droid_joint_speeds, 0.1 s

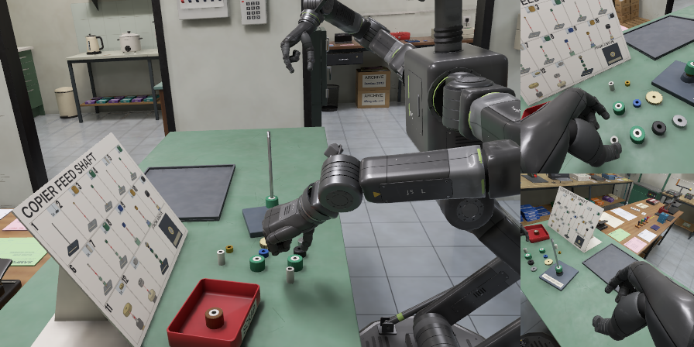R joints 136 71 -97 117 119 -68 36, 376 -193 338, -17 39 -91, 92 40 0, 26, tips 15 18 124, 15 75 125, 6 44 74, -10 40 66, -21 39 59. L joints 92 96 -97 109 112 -42 1, 401 395 86, -5 -42 -91, -99 13 0, 26, tips 15 -18 124, 15 -76 125, 6 -43 74, -10 -41 66, -21 -39 59. Torso joints 251. Base. Camera 364 1199 540, 10 -93 -35, -99 -8 -6

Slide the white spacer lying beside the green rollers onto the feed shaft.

[0.00, 0.00, 0.00, 0.00, 0.00, 0.00, 0.00, 0.73, 0.000, 0.000, 0.000, 0.000, 0.000, 0.000, 0.000, 0.000, 0.000, 0.000, 0.000, 0.000, 0.000, 0.000, 0.000, -0.06, 0.00, -0.07, -0.01, 0.02, 0.11, -0.08, 0.74, 0.000, -0.025, 0.000, 0.000, 0.025, 0.000, 0.000, 0.000, 0.000, 0.000, 0.000, 0.000, 0.000, 0.000, 0.000, 0.000, 0.000, 0.000, 0.00]
